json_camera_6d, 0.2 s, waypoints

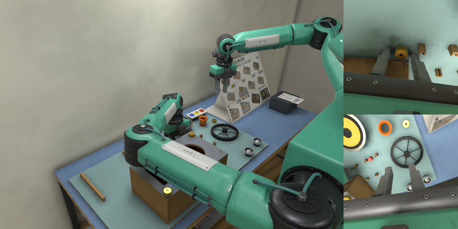R 220 -106 1140, 0 86 51, 89 -23 38, 31. L 41 149 1087, 19 95 23, 83 -28 47, 42. Base. Camera 716, 0 -86 -51
{"right": {"position": [0.220, -0.106, 1.140], "rotation": [-0.447, -0.456, 0.769, 0.895, -0.229, 0.384], "gripper": 0.031}, "left": {"position": [0.041, 0.149, 1.087], "rotation": [-0.517, -0.104, 0.849, 0.834, -0.283, 0.474], "gripper": 0.042}, "base": [0.000, 0.000, 0.000]}

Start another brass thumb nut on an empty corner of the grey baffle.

{"right": {"position": [0.221, -0.106, 1.140], "rotation": [-0.447, -0.456, 0.769, 0.894, -0.229, 0.384], "gripper": 0.031}, "left": {"position": [0.041, 0.153, 1.089], "rotation": [-0.518, -0.105, 0.849, 0.834, -0.283, 0.474], "gripper": 0.042}, "base": [0.000, 0.000, 0.000]}
